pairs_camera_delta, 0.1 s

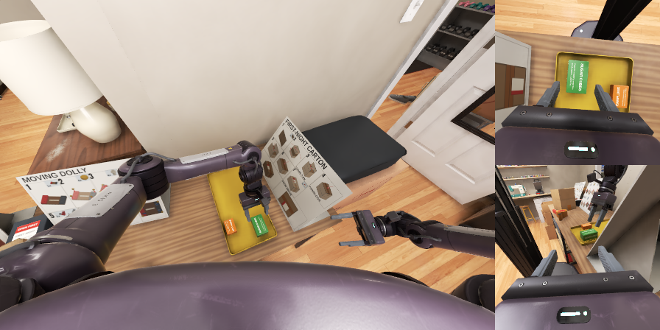R 328 234 594, -98 15 15, -3 -81 58, 80. L 41 203 673, 14 84 52, -93 29 -21, 68. Base. Head 0 54. Camera 750, 0 -58 -81

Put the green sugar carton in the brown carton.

R: position x=+0 y=+0 z=+0 rotation rx=+0.0 ry=+0.1 rz=+0.0 | L: position x=+4 y=+23 z=+14 rotation rx=-0.1 ry=+0.7 rz=+0.1 | base forward=+0 left=+0 turn_left=+0.0 | head pan=-0.2 tilt=+0.0
